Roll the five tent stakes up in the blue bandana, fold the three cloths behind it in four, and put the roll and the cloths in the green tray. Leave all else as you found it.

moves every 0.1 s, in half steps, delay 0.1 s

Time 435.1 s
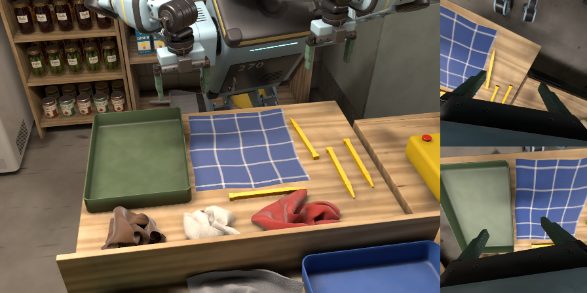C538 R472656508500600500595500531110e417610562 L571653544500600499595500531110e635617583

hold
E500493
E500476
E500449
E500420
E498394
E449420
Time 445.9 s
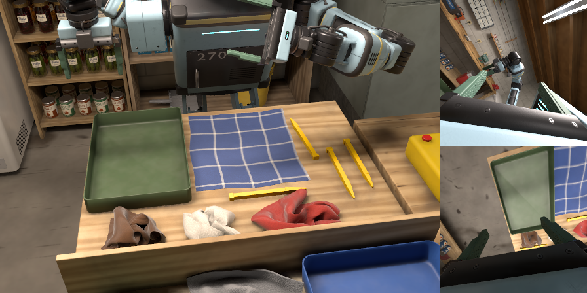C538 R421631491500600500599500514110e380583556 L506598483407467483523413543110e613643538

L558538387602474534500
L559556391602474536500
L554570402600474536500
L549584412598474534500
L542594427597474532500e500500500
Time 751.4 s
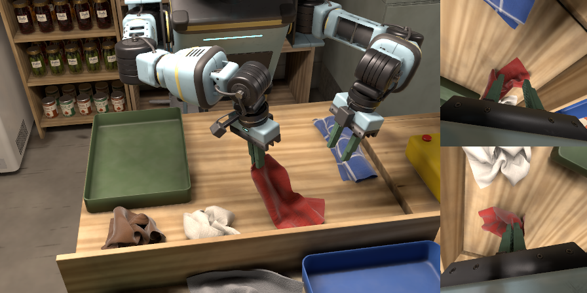C538 R516666452515599503436508577003e447622493 L563663458474596495545507411039e611632524

R493432539508526483500 L509496536489520523500
R495430540508526485500 L509494536491520523500
R493432537508526485500 L507494535491522521500
R493436537508524483500 L505496535489522521500e535514537
R495440536510520483500 L498498532491514523500
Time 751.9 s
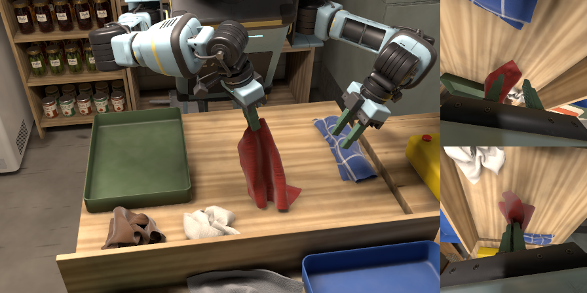C538 R514645463533594504461510591003e431614495 L566661468452588493523504403039e626639537

R497444536510518483500 L492500531493508523500
R497448536510516485500e464484511 L486502530495504524500
R495450534510514485500e466484512 L484502530495504524500
R495450534510514483500e468488510 L484502530493504521500
R495452534512516484500 L484502530493504521500
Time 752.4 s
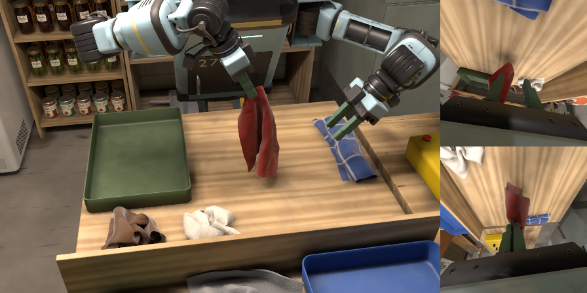C538 R513631473547588507476505597003e421610498 L562662477434575490517502401039e633645547

R497450534512516484500 L482502530495504524500
R498454532510514485500 L484500526495504522500
R500472518505508491500 L492500517496502514500
R499490506 L497500506
hold
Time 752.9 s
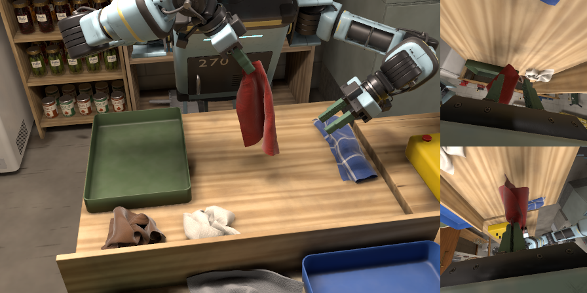C538 R513621479557582508486500599003e416609500 L559662482424564489514500401039e636649553

hold
hold
hold
hold
hold
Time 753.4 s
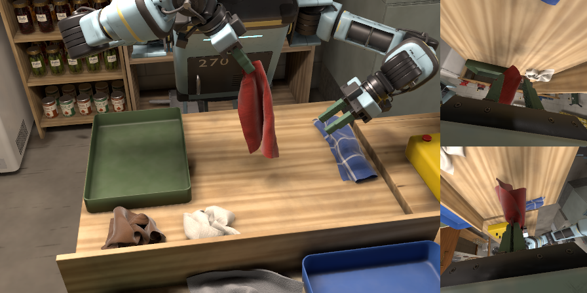C538 R513621479557582508486500599003e416609500 L559662482424564489514500401039e636649553

hold
hold
hold
hold
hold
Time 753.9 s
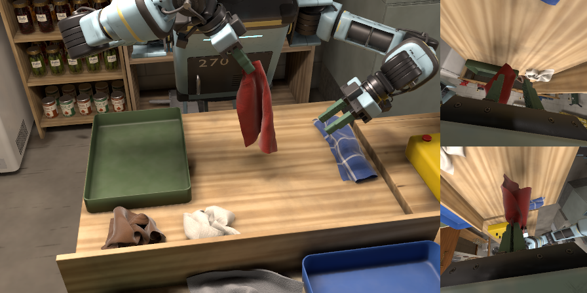C538 R513622479557582508486500599003e416609500 L559662482424564489514500401039e636649553

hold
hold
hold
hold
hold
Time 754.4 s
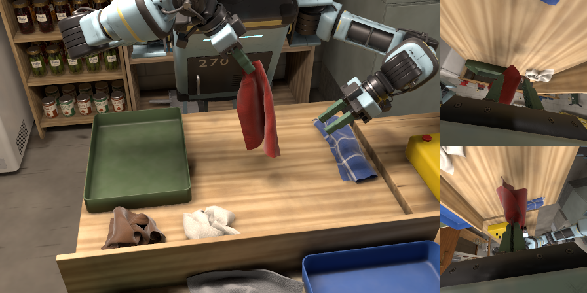C538 R513622479557582508486500599003e416609500 L559662482424564489514500401039e636649553

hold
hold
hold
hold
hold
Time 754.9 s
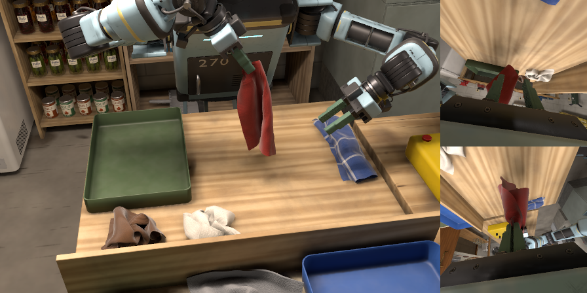C538 R513622479557582508486500599003e416609500 L559662482424564489514500401039e636649553

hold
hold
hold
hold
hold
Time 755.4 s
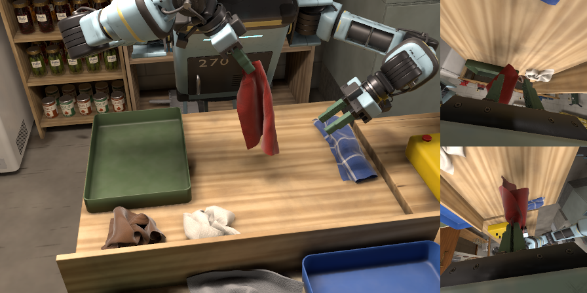C538 R513622479557582508486500599003e416609500 L559662482424564489514500401039e636649553

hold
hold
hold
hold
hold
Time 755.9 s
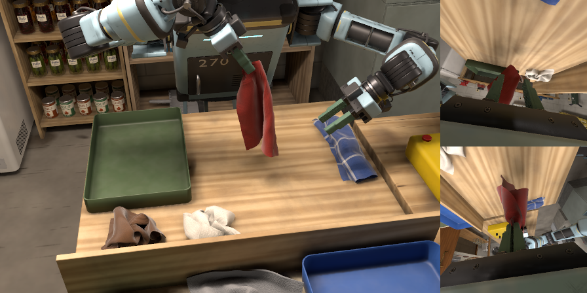C538 R513622479557582508486500599003e416609500 L559662482424564489514500401039e636649553

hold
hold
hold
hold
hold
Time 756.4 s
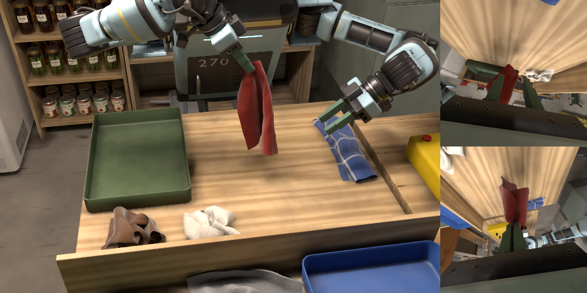C538 R513622479557582508486500599003e416609500 L559662482424564489514500401039e636649553

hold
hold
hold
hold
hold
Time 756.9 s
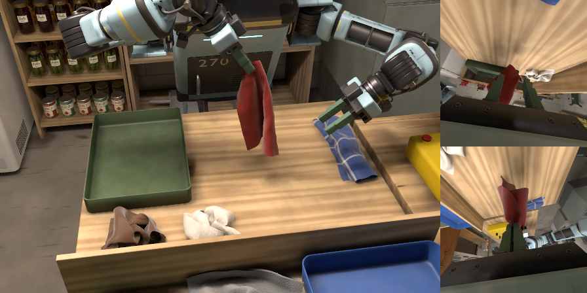C538 R513622479557582508486500599003e416609500 L559662482424564489514500401039e636649553

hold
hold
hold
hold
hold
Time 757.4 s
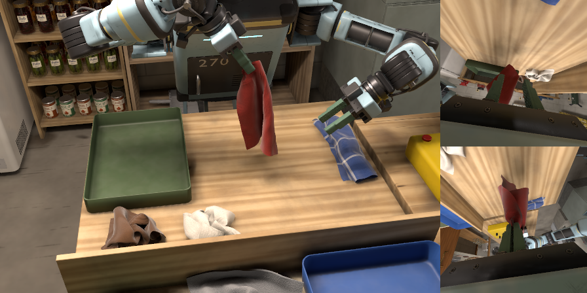C538 R513622479557582508486500599003e416609500 L559662482424564489514500401039e636649553

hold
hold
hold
R500500502506512503500
R499502504513524506500
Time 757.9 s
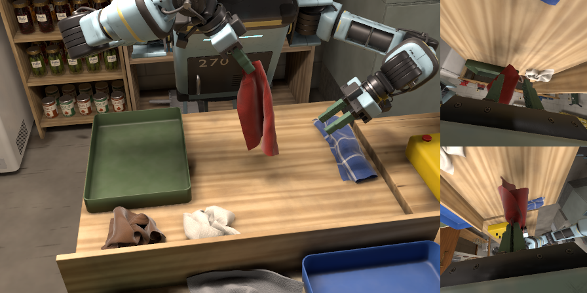C538 R513622479556582508487499599003e416609500 L559662482424564489514500401039e636649553

R499502504517528506500e501482506
R501502504517528506500
R500500502515530506500
R499502504515528506500
R499500504515528506500
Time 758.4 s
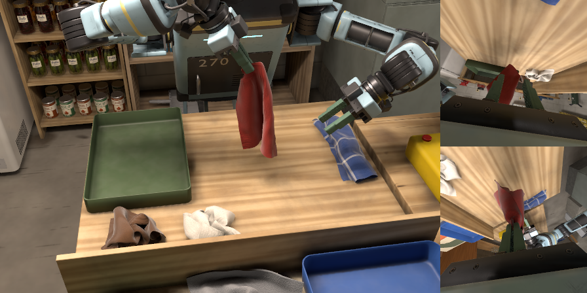C538 R513622480553585506514484598003e417605501 L559662482424564489514500401039e636649553

R501500504515528506500
R501500504515528506500
R499502504517528506500
R499502504517528506500e503484506
R499502504515528506500
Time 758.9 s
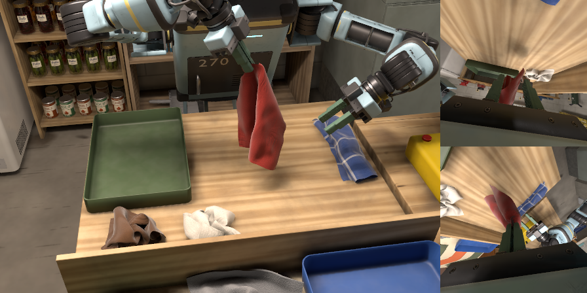C538 R513622481549587506540471587003e418602502 L559662482424564489514500401039e636649553

R501500504515528506500
R501502504515528506500
R499500504515530506500
R499502504515532508500
R501502504513532508500
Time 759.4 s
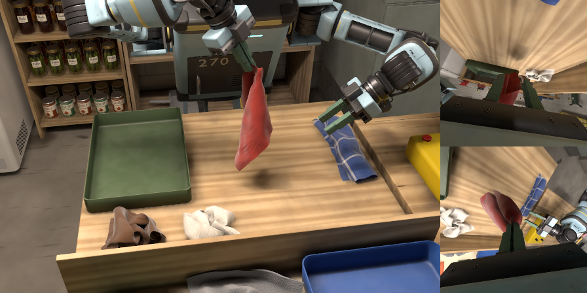C538 R513623482545589506566462565003e419598504 L559662482424564489514500401039e636649553

R503502505513532506500e505480511
R501502506513534506500
R499502504513534506500
R501502504513532506500e506496501
R501502504513532508500e511502495
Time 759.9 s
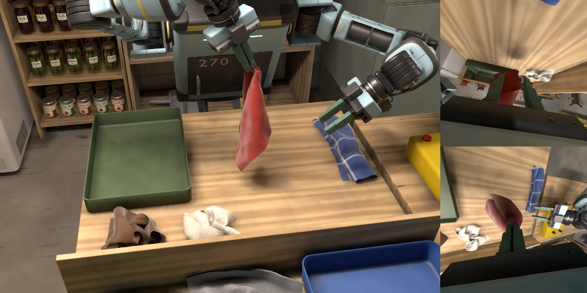C538 R513623484541591504583460539003e420594506 L559662482424564489514500401039e636649553

R501502504513534508500
R501502504513534506500
R501502506513532506500
R501500506513532506500e510496501
R501502504513534508500e511504495
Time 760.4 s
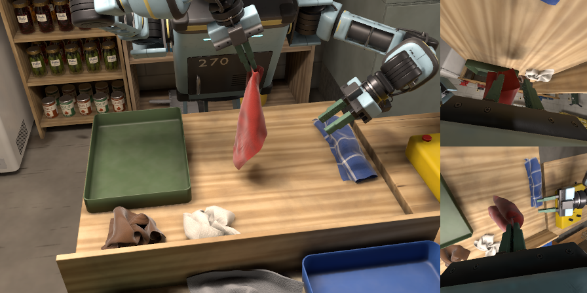C538 R513624485537593504593463507003e423593506 L559662482424564489514500401039e636649553

R501502504513532506500
R500500502508518503500
R500500500502506502500
R500500500
hold
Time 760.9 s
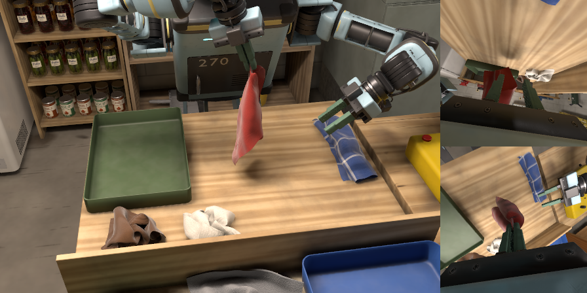C538 R514624486533594505594467487003e425593505 L559662482424564489514500401039e636649553

hold
hold
hold
hold
hold
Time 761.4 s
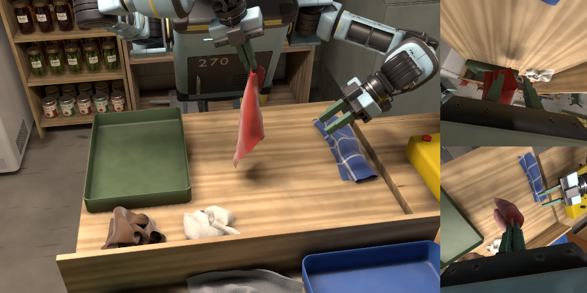C538 R514624486534594505594467487003e424593505 L559662482424564489514500401039e636649553

hold
hold
hold
hold
hold
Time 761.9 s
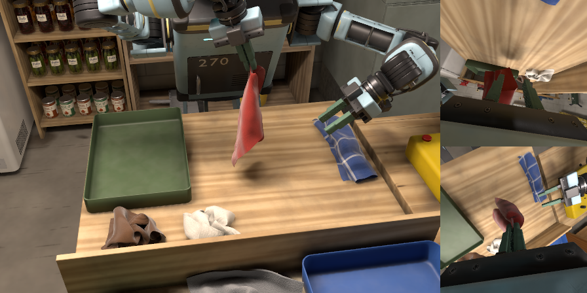C538 R514624486534594505594467487003e424593505 L559662482424564489514500401039e636649553

hold
hold
hold
hold
hold
hold
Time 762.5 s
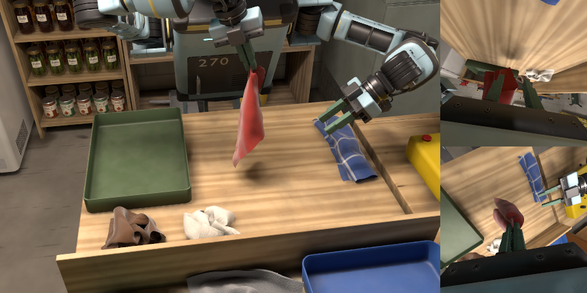C538 R514624486534594505594467487003e424593505 L559662482424564489514500401039e636649553

hold
R501500492500512500500 L490500501500490500500
R500500482500526500500 L481502504500480502500
R499498480500532498500e498500502 L479502505497476504500
R499498480500532498500e499508496 L479502503498474502500
R499500478500530500500e502502498 L479502503500474502500
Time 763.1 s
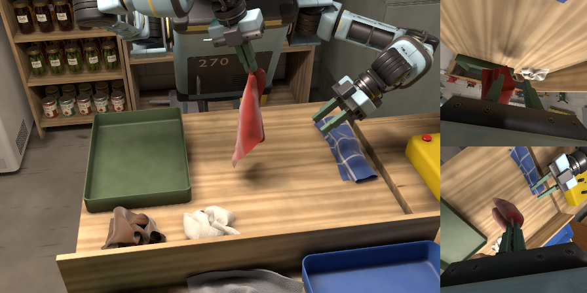C538 R514624482534594498588467467003e424593505 L555663483426563476531499405039e638649557

R499500478500530500500e504494503 L479500503500474502500
R499498480498530500500e503492505 L481502504500474502500
R499498480498530500500e504498501 L481500504497474504500
R499498480500530500500e507506495 L481502504497474504500
R499500480500530500500 L479502503500474502500
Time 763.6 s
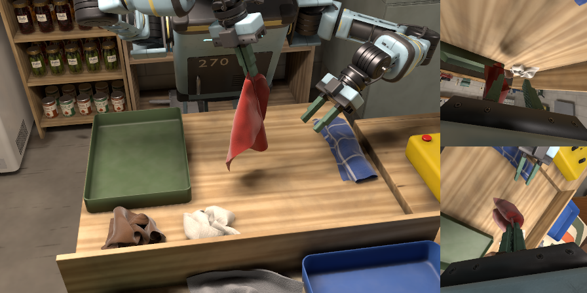C538 R513624476532594488576467444003e425592505 L549663483433561457553499415039e639647560

R497500479500530500500 L481504504500474502500
R497498479498530500500 L483502504500476502503
R496500481498530500500 L483504504500476502500
R498500482500530500500 L484504502498474502500
R496500481500530500500e510498499 L484504502498474500500
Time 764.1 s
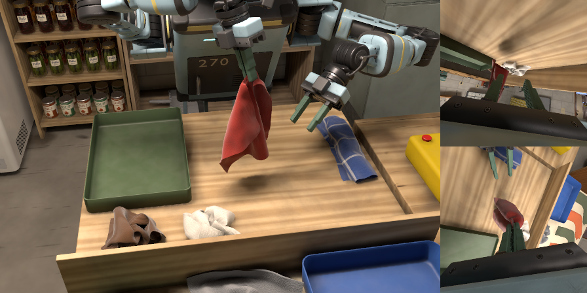C538 R513624471528594480559467427003e426591506 L545664484442559444570500428042e639647558

R496500481498530500500 L486504502500476500500
R496500481500530500500 L486504502500476502500
R496498481500530500500 L485504504498474502500e480508469
R498500484500528500500 L485504504498474502500
R498500486498526500500 L485504504500476502500
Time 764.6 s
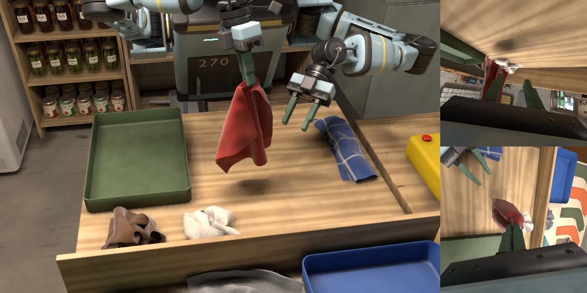C538 R512624465521594473534467412003e430589507 L540665485458558430586499449042e634651550

R497498490498516500500 L492502503500486500500
R499498496500506500500 L498500502500496500500
L500500500
hold
hold
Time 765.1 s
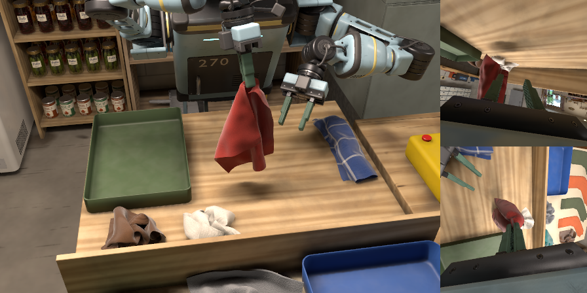C538 R511624464519594471528467410003e431588507 L539665485463557427589500454042e632652547

hold
hold
hold
hold
hold
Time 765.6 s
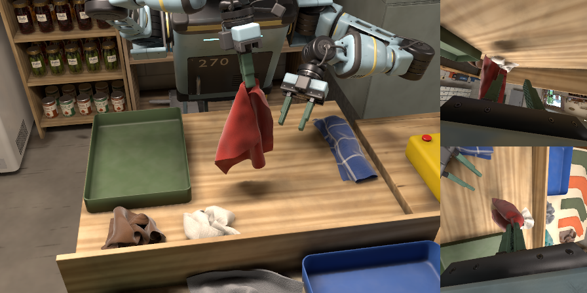C538 R511624464519594471528467410003e431588507 L539665485463557427589500454042e632652547

hold
hold
hold
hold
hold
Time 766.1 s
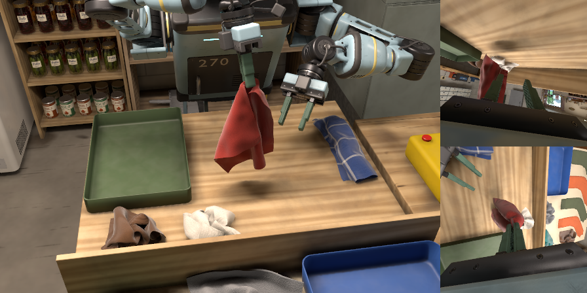C538 R511624464519594471528467410003e431588507 L539665485463557427589500454042e632652547

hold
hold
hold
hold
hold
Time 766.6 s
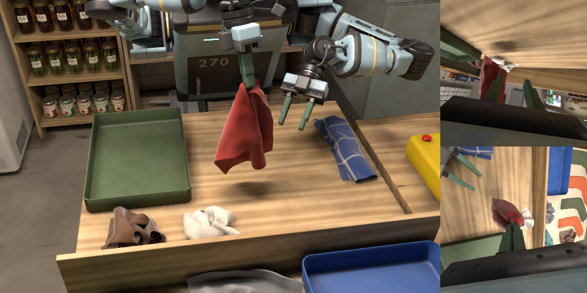C538 R511624464519594471528467410003e431588507 L539665485463557427589500454042e632652547

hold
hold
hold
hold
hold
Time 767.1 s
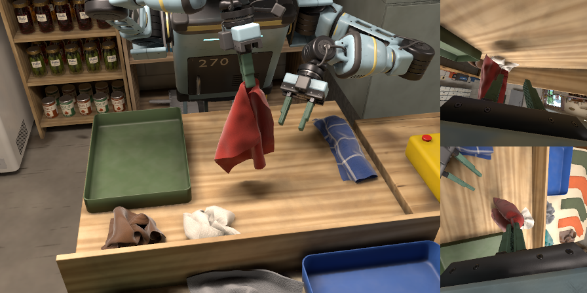C538 R511624464519594471528467410003e431588507 L539665485463557427589500454042e632652547

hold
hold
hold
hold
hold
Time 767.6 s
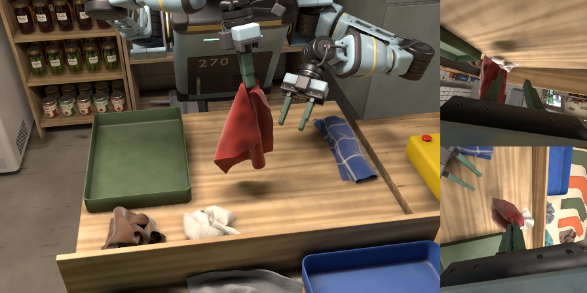C538 R511624464519594471528467410003e431588507 L539665485463557427589500454042e632652547

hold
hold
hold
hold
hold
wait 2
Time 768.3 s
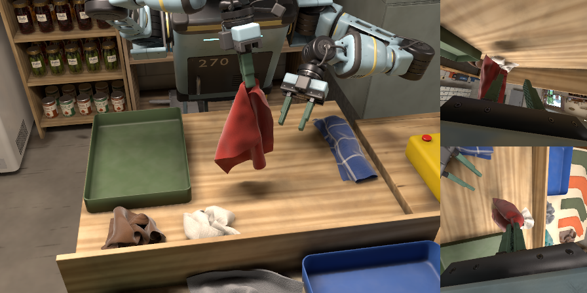C538 R511624464519594471528467410003e431588507 L539665485463557427589500454042e632652547

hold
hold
L493500491500514500500
L488500482500528500497
L487498480500534500500
L488498482500534500500
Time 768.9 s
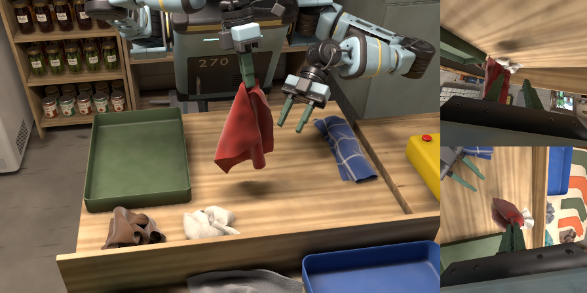C538 R511624464519594471528467410003e431588507 L537665483451558435580500440039e633651548

L488498482500534500500
L487498480500534500500
L487498480500534500500
L488500482500534502496
L488500484500534502500e490496485
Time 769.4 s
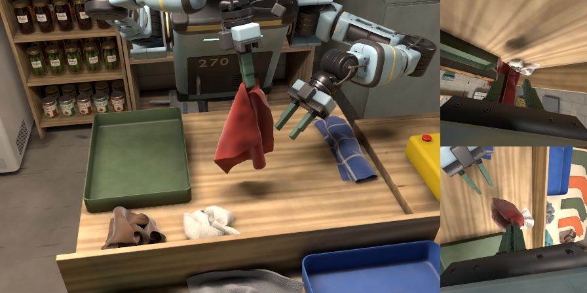C538 R511624464519594471528467410003e431588507 L534665477433558453557500418035e632649547

L486502486498532500500
L480508485498522500500
L476516485
L474518486
L473520488
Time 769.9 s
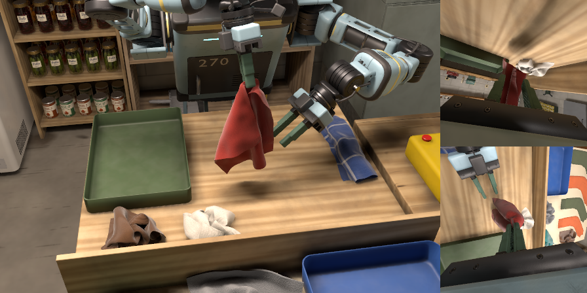C538 R511624464519594471528467410003e431588507 L528667473426557465543500410035e627651541

L474522486
L473522488
L483514492
hold
hold
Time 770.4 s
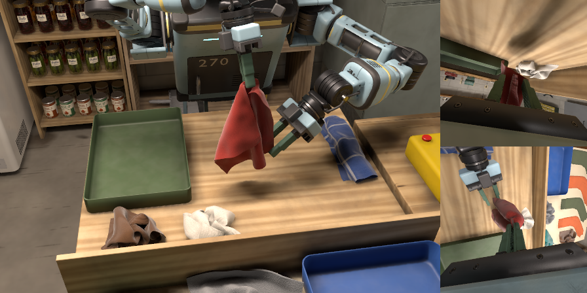C538 R511624464519594471528467410003e431588507 L523672471426557464544500410035e623653537

hold
hold
L498502500500500500486
L496502499500500500464
hold
hold
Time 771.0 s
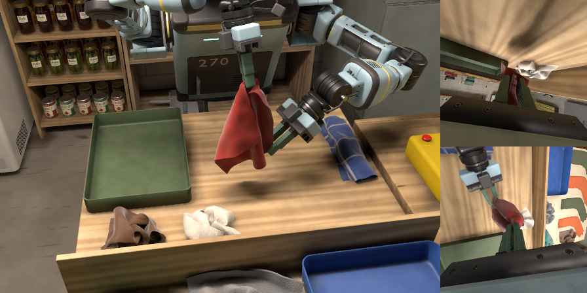C538 R511624464519594471528467410003e431588507 L523672471426557464544500410012e623654537

hold
hold
hold
hold
hold
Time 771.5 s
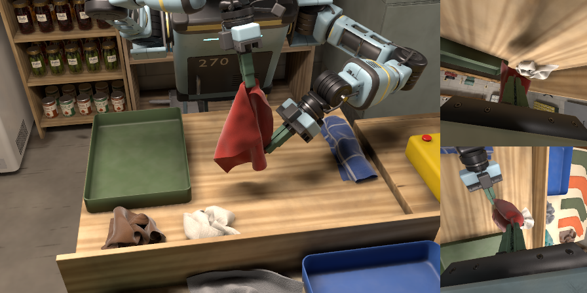C538 R511624464519594471528467410003e431588507 L523672471426557464544500410002e623654537

hold
R498504502503500496500 L528484500503504496500
R496506501507498493500 L554468501503510492500
R494506501507498493500 L566460501503512490500e522466517
R494506501507498493500 L564462501504514488500
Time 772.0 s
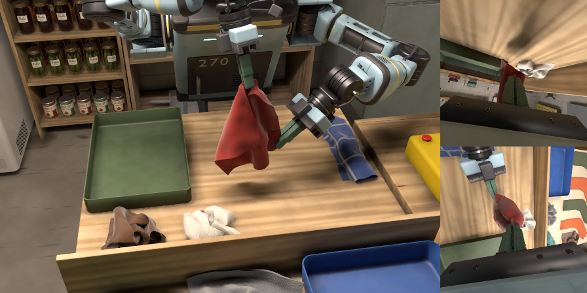C538 R511625464522594475527469409003e429590506 L532666471427561469538500408002e627649540

R495508503507498491500 L563460500504514488500
R494508501507498491500 L558460502505512491500
R494508501509498493500 L550458501506512489500
R494510503511498493500 L542458502504512486500
R494510501511498491500 L534456501504510484500
